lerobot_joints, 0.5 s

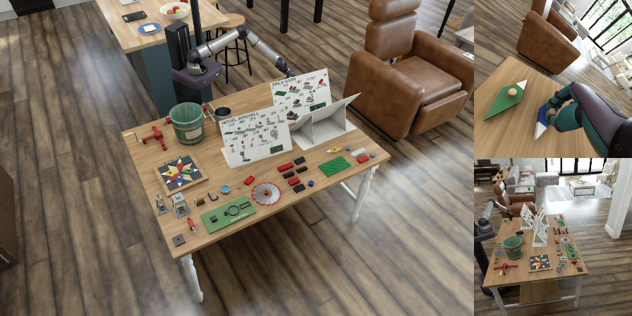R joints -59 71 -16 64 65 16 -59, 479 555 32, 0 0 -100, 52 85 0, 6, tips 15 35 125, 24 56 126, 6 56 126, -9 41 64, -21 39 58. Torso joints 710. Base. Camera 1701 -1330 1556, -49 49 -72, 75 66 -5
{"j1.pos": -58.9, "j2.pos": 71.4, "j3.pos": -15.9, "j4.pos": 63.7, "j5.pos": 64.8, "j6.pos": 16.4, "j7.pos": -58.7, "grip.pos": 6, "thumb_x.pos": 15.2, "thumb_y.pos": 35.2, "thumb_z.pos": 124.7, "index_x.pos": 24.3, "index_y.pos": 56.4, "index_z.pos": 125.6, "middle_x.pos": 6.5, "middle_y.pos": 56.4, "middle_z.pos": 125.8, "ring_x.pos": -9.5, "ring_y.pos": 40.7, "ring_z.pos": 64.0, "little_x.pos": -21.5, "little_y.pos": 39.2, "little_z.pos": 57.6, "t1.pos": 710.3, "forward.pos": 0.0, "left.pos": 0.0, "turn_left.pos": 0.0}

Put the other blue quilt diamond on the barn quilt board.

{"j1.pos": -64.8, "j2.pos": 54.2, "j3.pos": -24.8, "j4.pos": 82.7, "j5.pos": 64.4, "j6.pos": 16.1, "j7.pos": -50.0, "grip.pos": 0, "thumb_x.pos": 15.3, "thumb_y.pos": 38.7, "thumb_z.pos": 124.4, "index_x.pos": 23.9, "index_y.pos": 54.9, "index_z.pos": 125.1, "middle_x.pos": 6.3, "middle_y.pos": 54.7, "middle_z.pos": 125.3, "ring_x.pos": -9.5, "ring_y.pos": 40.7, "ring_z.pos": 63.8, "little_x.pos": -21.5, "little_y.pos": 39.2, "little_z.pos": 57.3, "t1.pos": 710.6, "forward.pos": -0.2, "left.pos": -0.1, "turn_left.pos": 0.0}
